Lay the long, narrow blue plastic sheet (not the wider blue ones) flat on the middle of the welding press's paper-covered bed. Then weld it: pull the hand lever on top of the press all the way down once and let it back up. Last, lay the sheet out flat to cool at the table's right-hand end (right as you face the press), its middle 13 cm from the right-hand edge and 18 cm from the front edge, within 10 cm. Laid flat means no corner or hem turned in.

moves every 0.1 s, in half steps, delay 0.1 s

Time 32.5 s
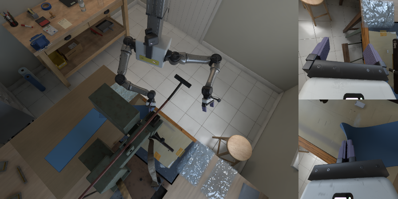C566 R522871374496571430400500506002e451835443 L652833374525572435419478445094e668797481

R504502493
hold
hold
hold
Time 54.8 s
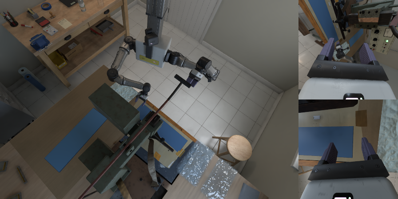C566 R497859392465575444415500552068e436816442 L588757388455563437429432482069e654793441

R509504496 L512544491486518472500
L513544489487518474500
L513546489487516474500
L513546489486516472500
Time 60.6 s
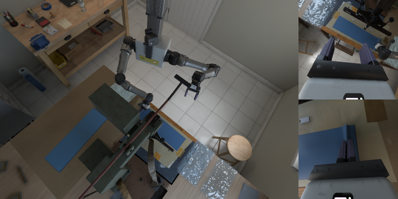C566 R497882380454570446424500565002e448829442 L597791380473564428406500534069e664803459

R490496510
R481488517e477486501
R475478520e469466499
R469472524e461456501
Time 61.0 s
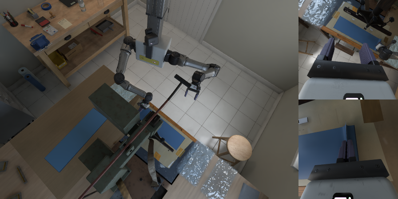C566 R495880382454570446424500565002e445828442 L598791380473564428406500534069e664803459

R463468530e453462506
R456466535e446468511
R447466537
R440464538500498500500
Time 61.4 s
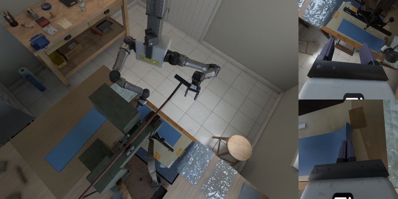C566 R487874389454570446424500564002e435820443 L598791380473564428406500534069e664803459

R435464539 L500500500
R429464541502498501500
R428466543502498501500
R435470539500498500500
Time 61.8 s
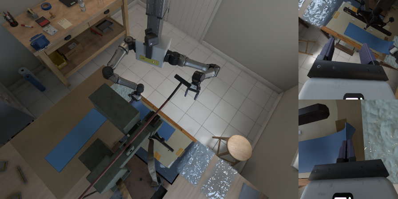C566 R473866397455571445423500563002e419814449 L598791380473564428406500535069e664804459

R446474532500498500500e446472536
R461482522e462478527
R477490512
R490494506
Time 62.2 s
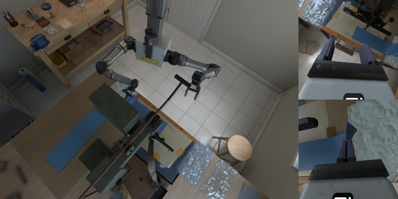C566 R461860405456571444422500562002e407809457 L597791380473564428406500535069e664803459

hold
hold
hold
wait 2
R491492504500498500500
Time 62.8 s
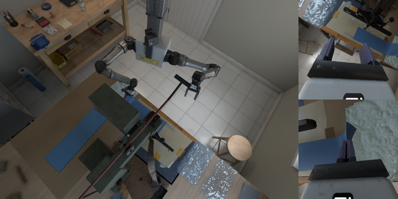C566 R460859405456571445422500562002e406809458 L598791380473564428406500534069e664803459

R479482509
R464468516500496500500
R450456525500494500500
R437444531499494502500
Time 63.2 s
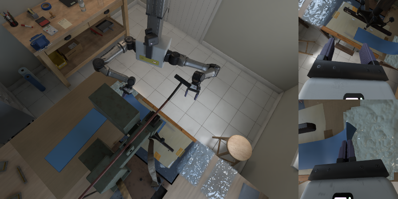C566 R453852409458571443420500560002e398804466 L598791380473564428406500535069e664803459

R429438534499492502500e437456577
R428432536499490502500e437454589 Le501502498
R428430536499488502500e442462596
R434428537500486500500e446472602
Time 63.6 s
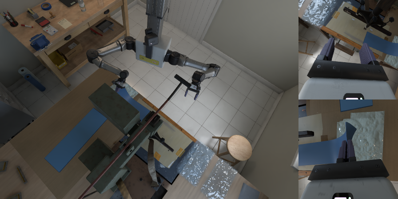C566 R439840416461570440416500555002e388797479 L598791380473564428406500535069e664803459

R439424537500482500500e451472610
R443422537497476501500e459476615
R447418537497470501500
R449416538500470500500
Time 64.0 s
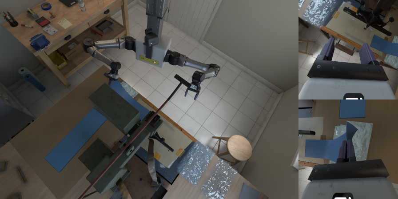C566 R426823424471569434409500540002e377791503 L598791380473564428406500535069e664803459

R449416538500470500500
R450416536497468501500
R449416538497468501500
R451416539497468501500
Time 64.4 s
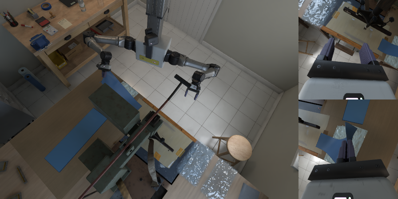C566 R415804432487568428402500518002e373791527 L598791380473564428406500535069e664803459

R453416540497468501500
R458418543500468500500
R466420550500468500500
R475422557500466500500
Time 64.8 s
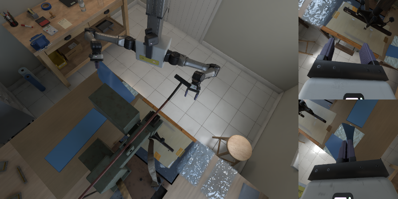C566 R405786442505567426400500494002e373793541 L598791380473564428406500534069e664803459

R481424563502464501500
R486426567502464501500
R491426570502466501500
R493426571502466501500e504484509
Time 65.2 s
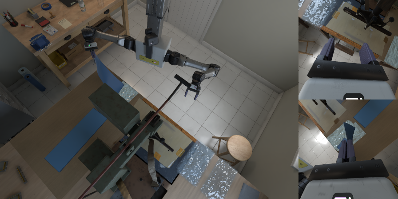C566 R401769457524567430405500468002e374793546 L598791380473564428406500535069e664803459

R494428570502464501500
R495432571502466501500
R501438569502468501500
R513452567504472502500
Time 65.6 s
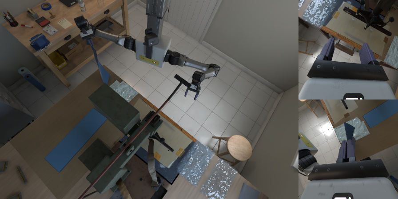C566 R400751475542568440419499442002e374788547 L598791380473564428406500534069e664803459

R525468566504478502500
R538484564504482502500
R548494563504486502500
R553500561504488502500
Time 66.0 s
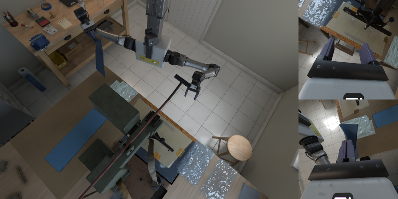C566 R406747487549569447427499432002e375787548 L598791380473564428406500534069e664803459

R553500561502488501500
R552504559503488499500
R548510554504490500500
R542516548502494501500
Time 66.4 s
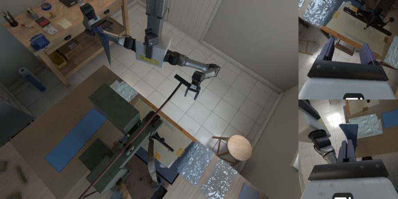C566 R417747501553570452433500426002e375789552 L598791380473564428406500534069e664803459

R534524542502496501500
R530532533
R526538528
R522542526
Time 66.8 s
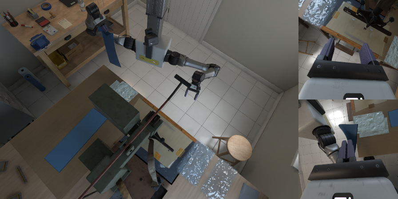C566 R425753509553571454435500424002e376793556 L598791380473564428406500534069e664803459

R520544522
R514546517
R508550511500498500500
R504554505e510546531 Le500498500
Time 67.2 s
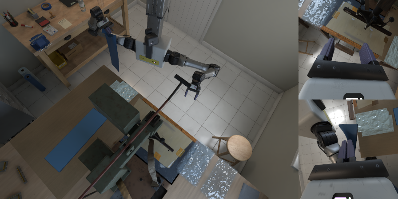C566 R429763514554571454435500424002e377800564 L598791380473564428406500534069e664803459

R498558499e513548530
R494560494e515550531
R491560491
R485562485
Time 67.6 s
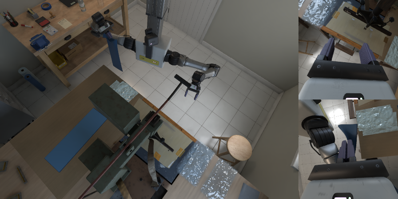C566 R428776513554571454435500424002e380811571 L598791380473564428406500534069e664803459

R479562479
R476562473
R471562466e517532519
R467562464 Le501502498
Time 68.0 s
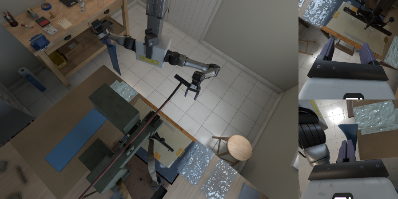C566 R424790508554571455436500423002e385820578 L598791380473564428406500534069e664803459

R467560464
R471554466
R474544472
R481532480
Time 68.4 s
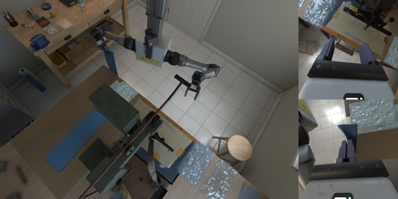C566 R417803500554571455436500423002e388825581 L598791380473564428406500534069e664804459

R489520487
R494510494
hold
hold
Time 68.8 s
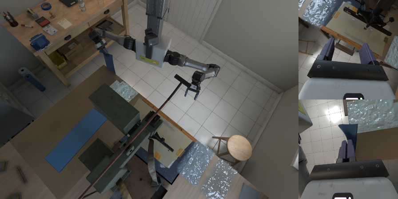C566 R415807498554571454435500424002e389825582 L598791380473564428406500534069e664804459

hold
hold
hold
hold
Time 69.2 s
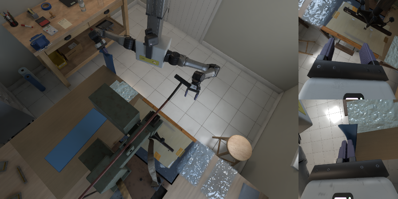C566 R415807498554571454435500424002e389825582 L598791380473564428406500534069e664804459

hold
B501499500
B509497500
B522493500
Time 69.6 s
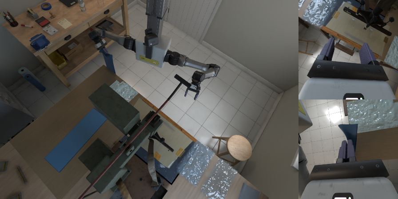C566 R415807498554571454435500424002e389825582 L597791380473564428406500534069e663804459

B536487500
B546483500
B550482500
B548483500
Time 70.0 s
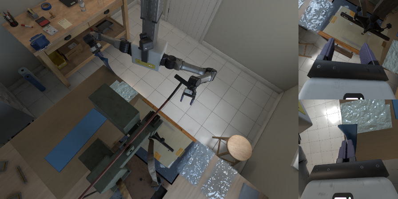C566 R403807484554571454435500424002e379825571 L586791366473564428406500535069e654804447

B540486500
R504502502 B526491501
B511496501
hold
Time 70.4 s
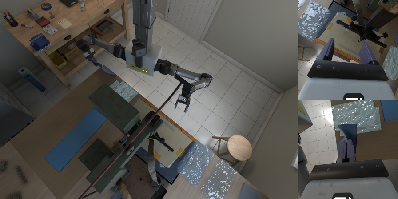C566 R392806470554571454436500424002e367825556 L575791353473564428406500534069e642804433

hold
hold
hold
hold
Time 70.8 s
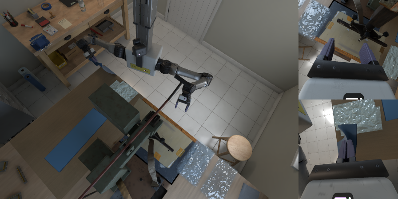C566 R393807472554571454435500424002e367825556 L576791355473564428406500534069e642804433

hold
hold
hold
hold
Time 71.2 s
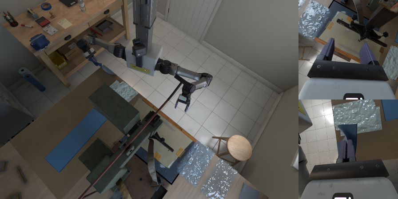C566 R393807472554571454435500424002e367825556 L576791354473564428406500534069e642804433

hold
hold
hold
hold
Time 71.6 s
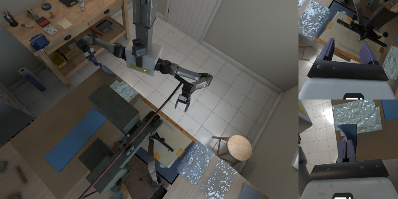C566 R393807472554571454435500424002e367825556 L576791354473564428406500534069e642804433

hold
hold
hold
hold
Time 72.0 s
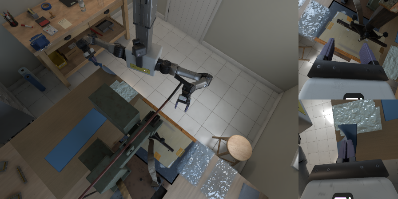C566 R393807472554571454435500424002e367825556 L576791354473564428406500534069e642804433

R494508494
R489516487
R481528476
R473538467
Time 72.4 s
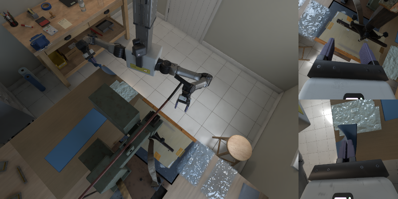C566 R391809470554571454436500424002e367825556 L576791354473564428406500534069e642804433

R461550458
R456558451
R456562448e486490483
R453562449e484488480
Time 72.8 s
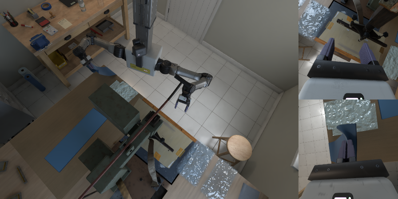C566 R383821460554571455436500423002e366823555 L576791354473564428406500534069e642804433

R454560447e481480476
R456560448e480478471
R454558447e478480465
R454556447e477476460
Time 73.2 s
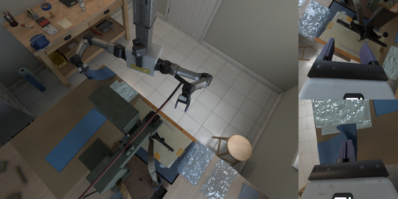C566 R373834448554571455436500423002e362819549 L576791354473564428406500534069e642804433

R456554448
R456552448
R454550447
R454550447
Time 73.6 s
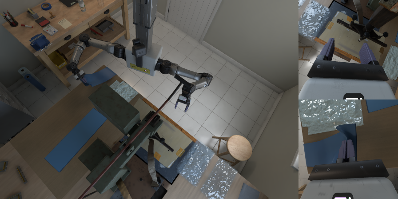C566 R363846437554571455436500423002e356813539 L576791354473564428406500534069e642803433

R457548446
R457546449
R460544453e486490435 Le500498500
R463540455
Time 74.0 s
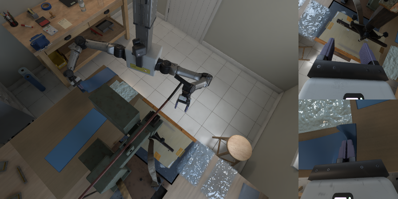C566 R354857426554571455436500423002e352805525 L576791354473564428406500534069e642803433

R466538458
R466532458
R467530461
R468530462
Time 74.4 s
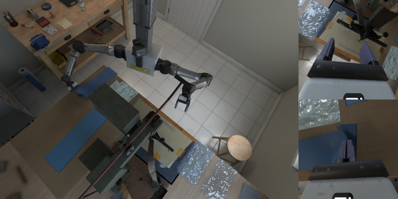C566 R346865416554571455436500424002e350805511 L576791354473564428406500534069e642803433

R473528467
R478522474
R483516481
R489510487
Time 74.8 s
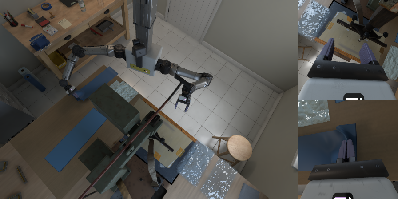C566 R340871409554571454435500424002e350807498 L576791354473564428406500534069e642803433

hold
hold
hold
hold
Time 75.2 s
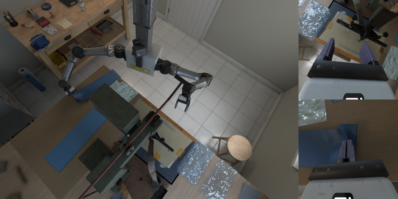C566 R339871409554571454435500424002e350808497 L576791354473564428406500534069e642803433

hold
hold
R501500503
hold
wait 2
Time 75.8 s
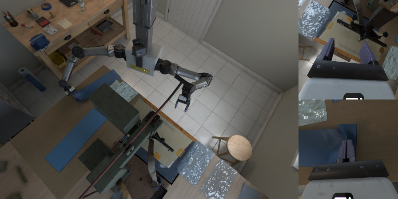C566 R339871409554571454435500424002e350808497 L576791354473564428406500534069e642803433

hold
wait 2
R500502500500500500540
R500502500500500500540
R501500498500500500540
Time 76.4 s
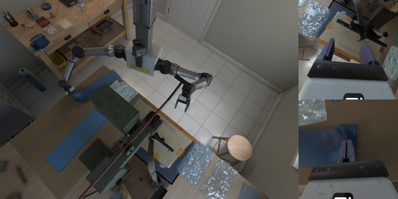C566 R339871409554571454435500424002e350808497 L576791354473564428406500534069e642803433

R501500498500500500540
R500500500500500500540
R500500500500500500540
R500500500500500500540
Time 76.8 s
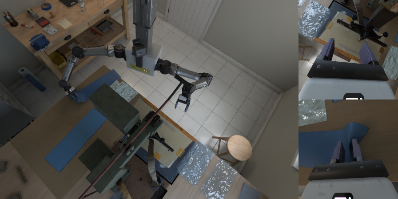C566 R339871409554571454435500424029e350808497 L576791354473564428406500534069e642803433

R500500500500500500540
R500500500500500500540
R500500500500500500540
R500500500500500500534
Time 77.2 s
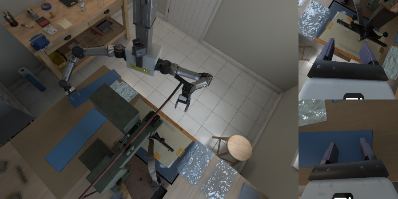C566 R340871409554571454435500424065e350808497 L576791354473564428406500534069e642803433

hold
hold
hold
hold
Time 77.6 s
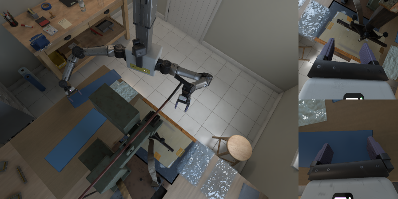C566 R340871409554571454435500424094e350808497 L576791354473564428406500534069e642803433

R498500499
R496502498
hold
R497502496
R497502496
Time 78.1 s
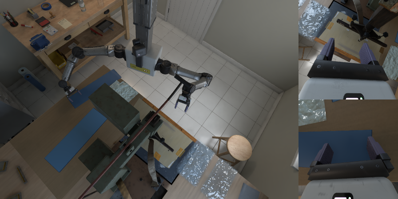C566 R339872408554571454435500424094e350808496 L576791354473564428406500534069e642803433

R497502496
R497502496
R497502496
R496500498
